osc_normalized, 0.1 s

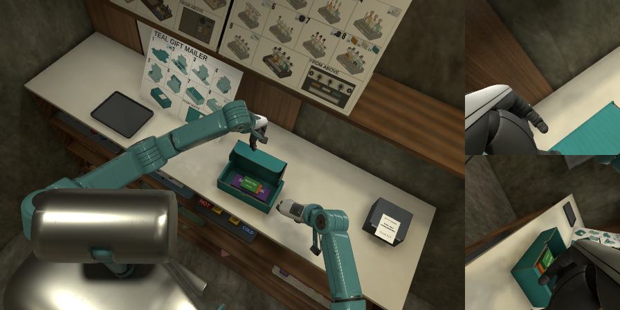R 514 -193 910, 37 2 -93, -6 100 0, 24, tips 15 19 124, 15 74 125, 6 43 74. L 616 7 1020, -9 -14 -98, -99 -6 10, 17, tips 15 -25 124, 15 -70 126, 6 -43 74. Base. Camera 21 -229 1945, 47 25 -85, 54 -84 5

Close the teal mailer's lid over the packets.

[0.000, 0.000, 0.000, 0.000, 0.000, 0.000, 0.49, 0.000, 0.000, 0.000, 0.000, 0.000, 0.000, 0.000, 0.000, 0.000, -0.012, 0.006, -0.063, 0.000, 0.000, 0.000, 0.60, 0.000, 0.000, 0.000, 0.000, 0.000, 0.000, 0.000, 0.000, 0.000, 0.000, 0.000, 0.000]
